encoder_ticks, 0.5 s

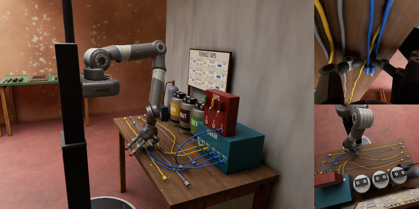R joints -12 78 -23 124 -56 -46 -110, 335 -23 11, -8 24 -97, -99 -16 4, 18, tips 0 -22 158, 30 123 159, 0 19 160, -30 125 157. Torso joints 959. Base. Camera -150 -1258 696, 40 87 -28, 91 -41 2
1911,2930,1792,3461,1415,1525,797,18,0,-22,158,30,123,159,0,19,160,-30,125,157,959,0,0,2048

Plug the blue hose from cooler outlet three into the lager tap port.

1904,2919,1799,3432,1369,1549,849,18,0,-22,158,30,125,156,0,20,161,-30,125,156,959,0,0,2048
